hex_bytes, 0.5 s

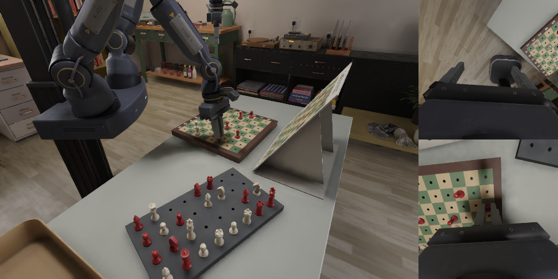R 24 404 656, 14 98 -11, -61 0 -79, 11. L 31 179 1185, 0 100 0, -2 0 -100, 110. Base. Camera 468, -1 55 84, 100 2 0

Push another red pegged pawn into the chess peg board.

7D37FC8FB800800800FF97FB8007FD800800800000800800800
